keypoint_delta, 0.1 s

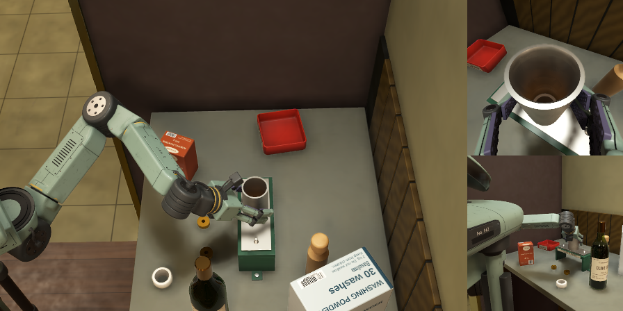R 1 1293 818, 66 66 36, 48 0 -88, 81. Base. Camera 1442, -3 80 60, 100 4 0

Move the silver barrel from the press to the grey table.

R501502501501500500500500500 B500500500
